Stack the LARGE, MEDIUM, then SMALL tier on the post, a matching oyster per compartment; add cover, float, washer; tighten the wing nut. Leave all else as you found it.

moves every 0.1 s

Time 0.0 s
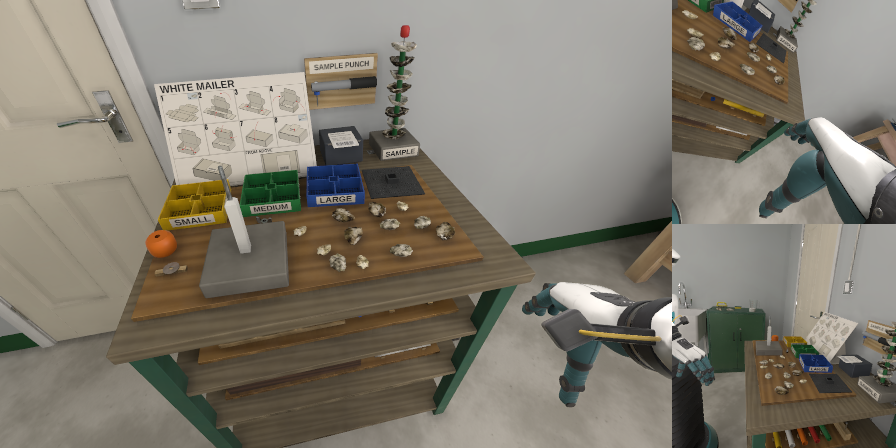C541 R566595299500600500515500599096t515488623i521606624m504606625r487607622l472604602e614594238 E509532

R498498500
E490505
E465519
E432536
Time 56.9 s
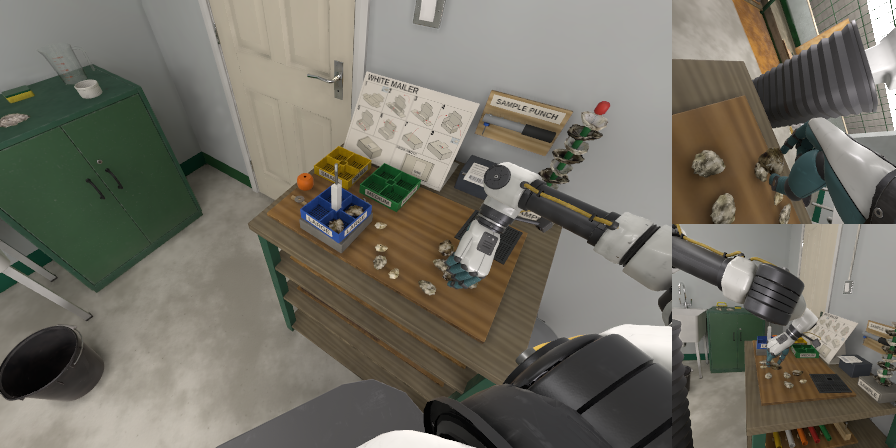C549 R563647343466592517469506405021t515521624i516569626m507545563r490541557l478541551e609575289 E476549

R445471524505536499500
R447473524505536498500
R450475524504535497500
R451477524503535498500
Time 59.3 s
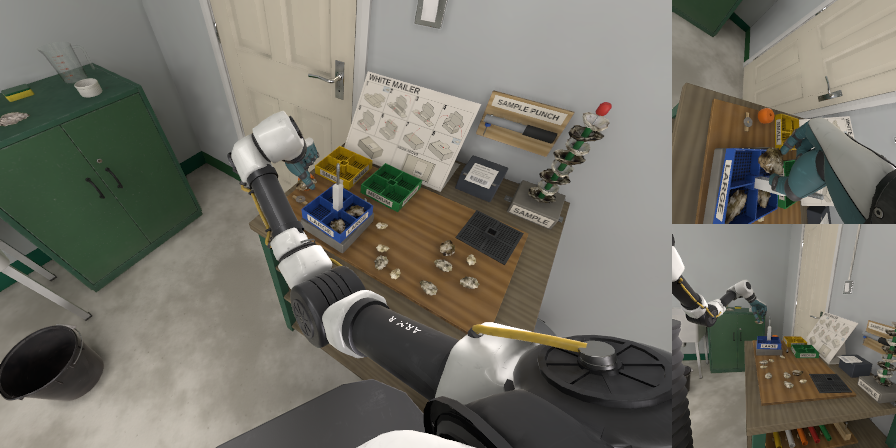C549 R483624397538592507472505596021t515521624i516569626m507545562r490542556l478542551e498606301 E476549

R517553501503517500500
R513537500502510500500
R507519499501505500500
hold
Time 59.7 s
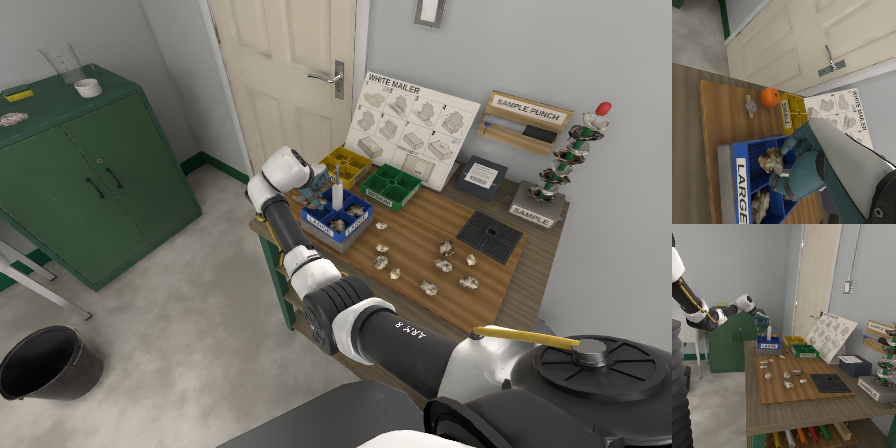C549 R488643398539592501493502600021t515521624i516569626m507545562r490542556l478542551e501610300 E476549

R500499498500500500500
hold
hold
hold
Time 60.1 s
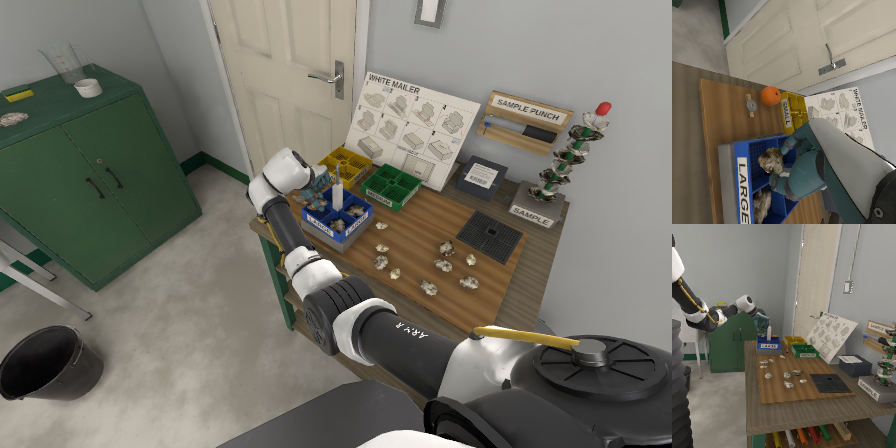C549 R489644398539592501493502600021t515521624i516569626m507545562r490542556l478542551e502610300 E476549

R500503498
R501509498
R502513497
R502513498
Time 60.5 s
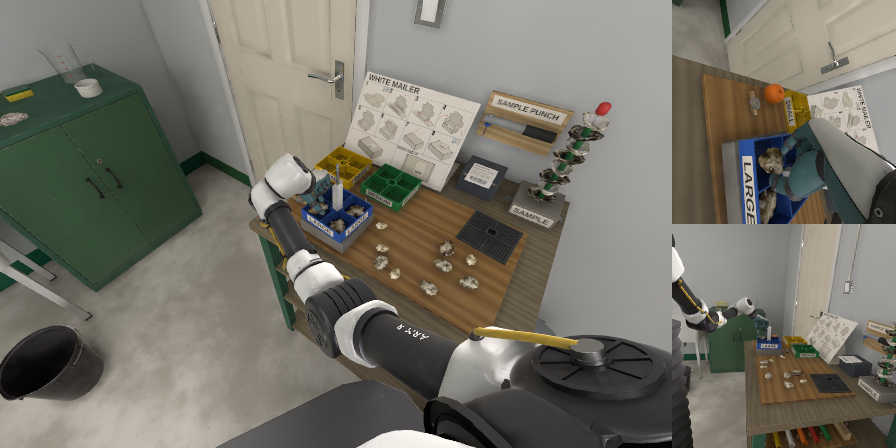C549 R489648397539592501493502600021t515521624i516569626m507545562r490542556l478542551e502611299 E476549

R501513498
R500514499
R500513498
R499511498
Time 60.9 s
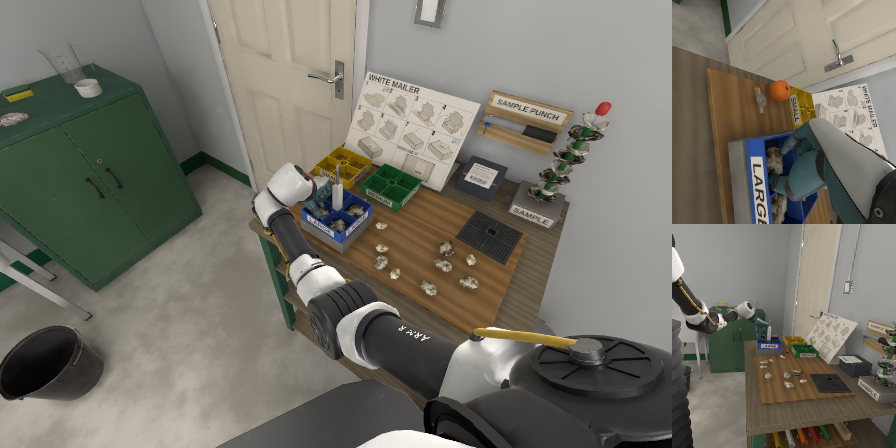C549 R490654397539592501493502600021t515521624i516569626m507545562r490542556l478542551e503611299 E476549

hold
R499501499
hold
hold
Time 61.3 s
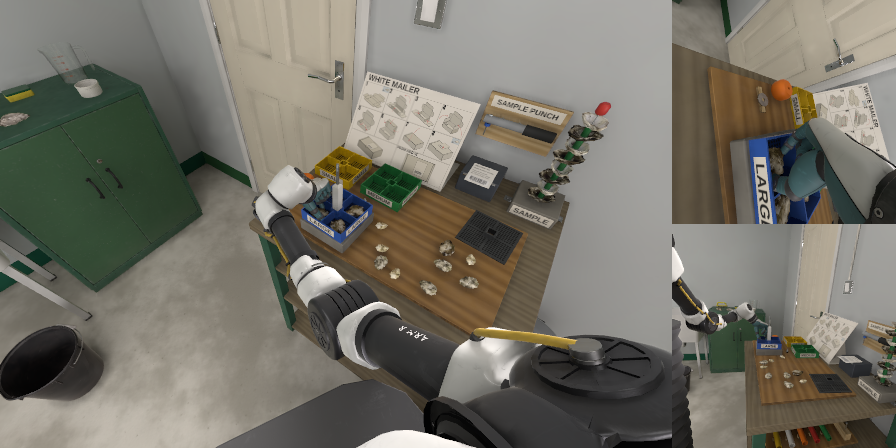C549 R489654398539592501493501600021t515521624i515569626m507545562r490542556l478542551e503611299 E476549

Rt501509498i501491498r500501500
Rt500503500i500497500
Rt500499500i500501500r500499500
Rt500498500i500503500r500499500
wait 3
R500498498t501498500
R500495498
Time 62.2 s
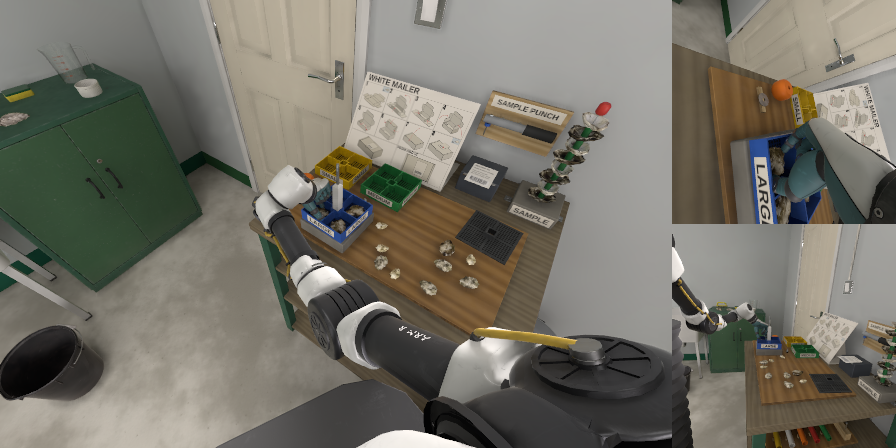C549 R489655397539592501493502600024t515520624i515572626m507545562r490542556l478542551e503611299 E476549

R499488499i501500500
R498479499t500498500
R498473499t500501500i500501500m500499502r500500501l500499501
R497475498t500502500m500499506r500498503
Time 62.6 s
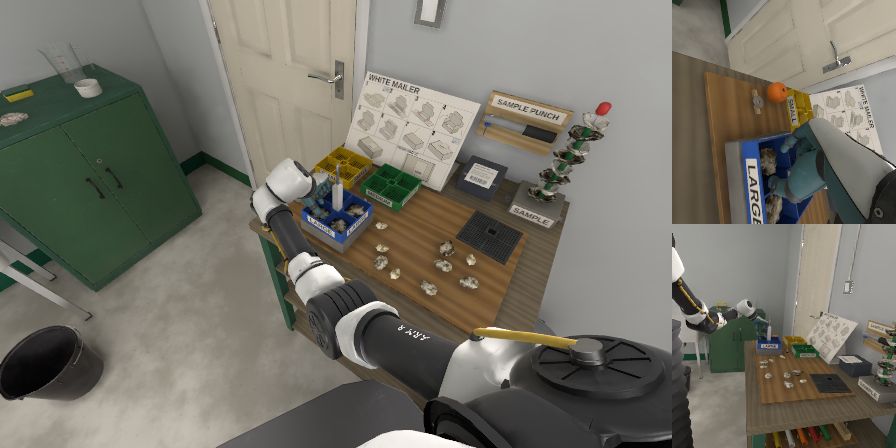C549 R489650397539592501493502600026t515518624i516572626m507545563r490542556l478542551e502611299 E476549

R498483499t500503500r500499506l501498505
Rm500500506r500499504l501499504
Rm500500506r500500503
Rr500500502l501498503
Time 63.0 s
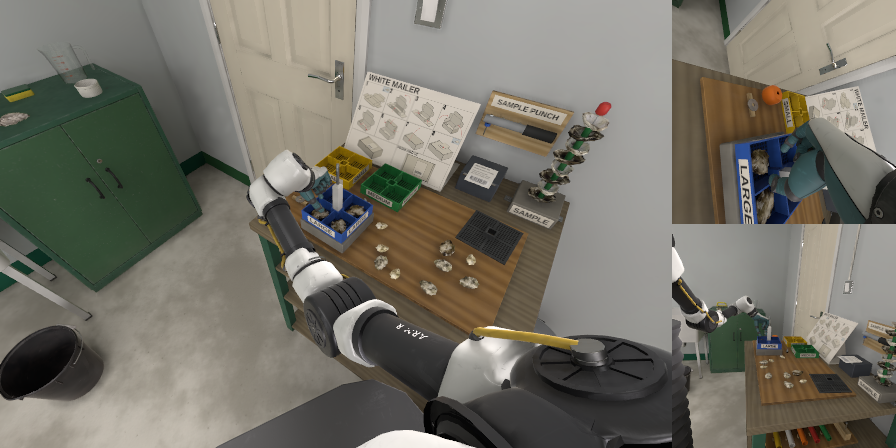C549 R489645397539592501493502600023t515521624i515573626m507544571r490540562l479540555e502610300 E476549

Ri500499500m500500503r500500502
R499498498r500500502l500499503
Rm500500501r500500502
Rr500500502
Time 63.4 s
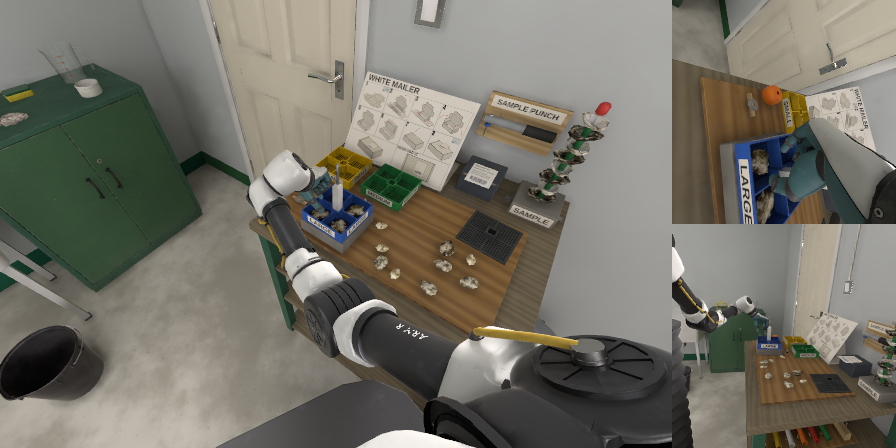C549 R489645397539592501493502600022t515521624i515573626m507544573r490540564l479538558e502610299 E476549

Rl500501501
R495492499t500489500i500512499r500500501
R488481498t500481500i500519500
R481464500
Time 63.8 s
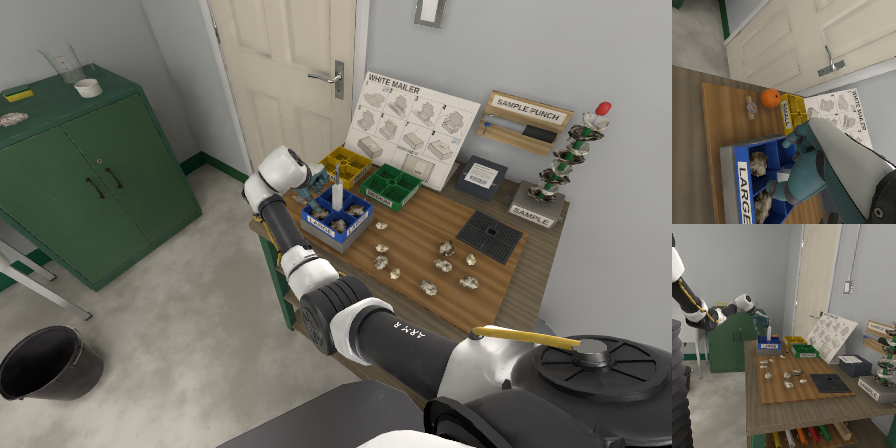C549 R486641397539592501493502600042t515508625i515586626m507544574r490540566l479539559e500609300 E476549

R480449502
R489439509501498501500
R504437514502495502500
R521441519502491504500
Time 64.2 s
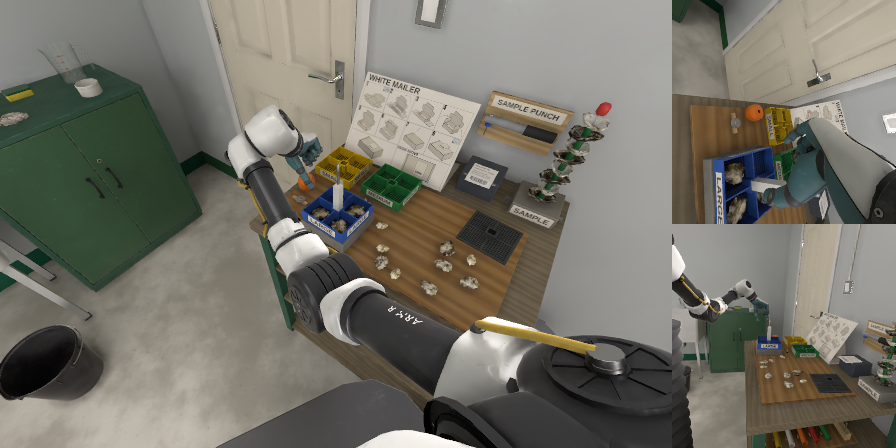C549 R483623400538592503491500600051t515502624i515591626m507544574r490540566l479539559e497601305 E476549

R533444522501488506500
R542449523500484507500
R547453521500482509500
R551461516499480509500
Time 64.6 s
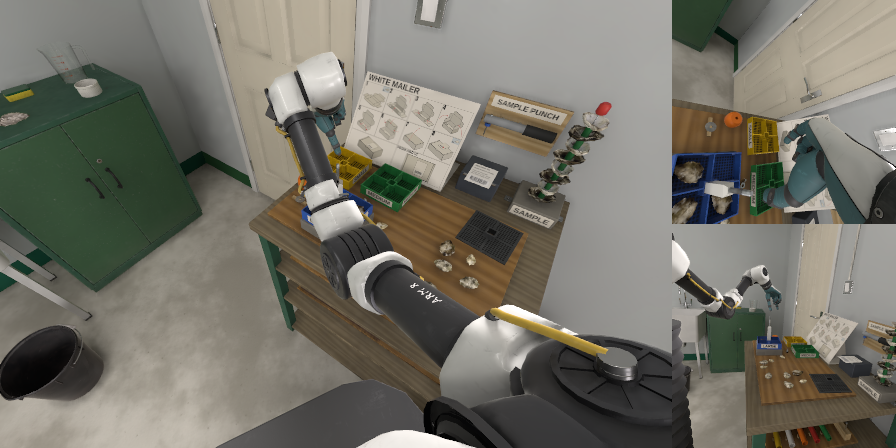C549 R499602410527596511469498595051t515502624i515591626m507544574r490540566l479539559e508597316 E476549

R556471510498479510500
R559486502497478509500
R559503493496479509500
R556518484495479508500
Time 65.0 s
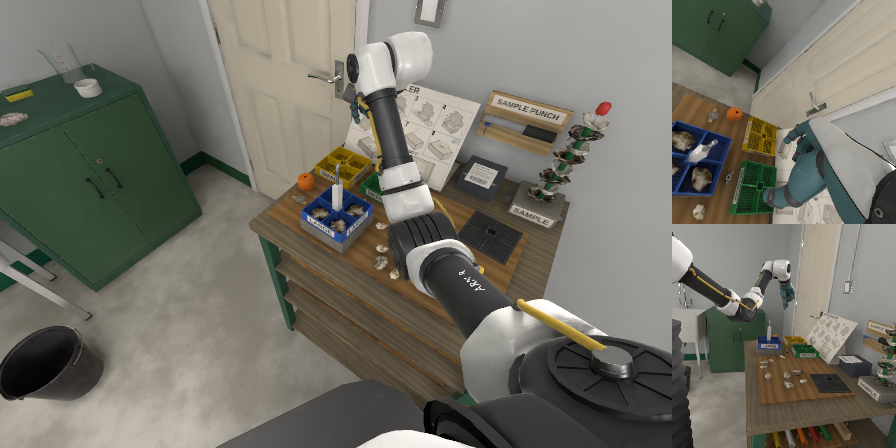C549 R518598412514598513447497585051t515502624i515591626m507544574r490540566l479539559e534597323 E476549

R552528478494479508500
R548536474494480508500
R545541472493481507500
R543544471493484505500
